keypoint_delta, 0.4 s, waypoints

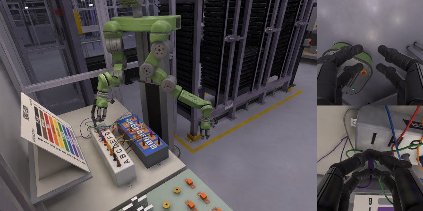R -411 613 955, -30 91 -30, 70 0 -71, 0, tips 19 -4 147, 18 7 148, -18 10 148, -18 -7 147. L 295 917 1127, 1 100 0, -5 0 -100, 24, tips 18 20 146, 18 -20 147, -18 -20 147, -18 20 147. Base. Camera 1586, -3 49 87, 100 6 0

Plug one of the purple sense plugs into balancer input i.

R500506503t500513493i500481490m500482492r500516492 L500500500500500504500500495i500500500m500500500r500500500 B500500500
